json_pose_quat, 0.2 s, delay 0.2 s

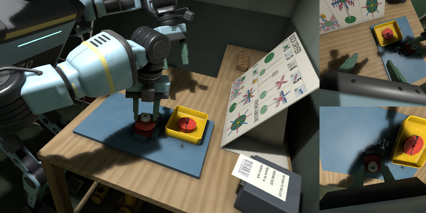R 574 -44 915, 1 0 -100, 88 47 1, 42. L 575 171 992, 42 -23 -88, -48 -88 0, 83. Camera 774 -502 1317, -27 76 -59, 91 40 10
{"right": {"position": [0.574, -0.044, 0.915], "rotation": [0.006, 0.514, 0.858, 0.002], "gripper": 0.042}, "left": {"position": [0.575, 0.171, 0.992], "rotation": [0.063, 0.938, -0.241, 0.240], "gripper": 0.083}}

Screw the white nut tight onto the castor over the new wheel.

{"right": {"position": [0.572, -0.048, 0.936], "rotation": [0.015, 0.506, 0.863, 0.003], "gripper": 0.048}}
